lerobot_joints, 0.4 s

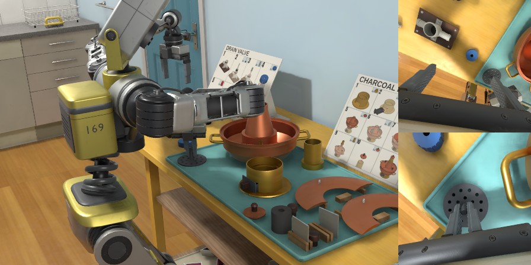R joints 83 -10 -102 97 -110 70 52, 293 173 41, 13 23 -96, 86 -50 0, 12. L joints 108 82 -84 116 -77 110 -126, 337 370 248, 0 0 -100, 31 -95 0, 110. Torso joints 379. Base. Camera -314 -1312 712, 37 86 -35, 91 -42 -6
{"right_j1.pos": 83.4, "right_j2.pos": -10.4, "right_j3.pos": -102.2, "right_j4.pos": 96.7, "right_j5.pos": -110.0, "right_j6.pos": 70.2, "right_j7.pos": 51.7, "right_grip.pos": 11, "left_j1.pos": 107.6, "left_j2.pos": 81.9, "left_j3.pos": -83.6, "left_j4.pos": 115.8, "left_j5.pos": -76.8, "left_j6.pos": 109.9, "left_j7.pos": -125.6, "left_grip.pos": 100, "t1.pos": 378.9, "forward.pos": 0.0, "left.pos": 0.0, "turn_left.pos": 0.0}

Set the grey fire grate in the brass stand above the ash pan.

{"right_j1.pos": 84.9, "right_j2.pos": -9.8, "right_j3.pos": -100.5, "right_j4.pos": 98.1, "right_j5.pos": -108.5, "right_j6.pos": 71.5, "right_j7.pos": 51.8, "right_grip.pos": 0, "left_j1.pos": 107.6, "left_j2.pos": 81.9, "left_j3.pos": -83.6, "left_j4.pos": 115.8, "left_j5.pos": -76.8, "left_j6.pos": 109.9, "left_j7.pos": -125.5, "left_grip.pos": 100, "t1.pos": 378.9, "forward.pos": -0.1, "left.pos": 0.0, "turn_left.pos": 0.0}
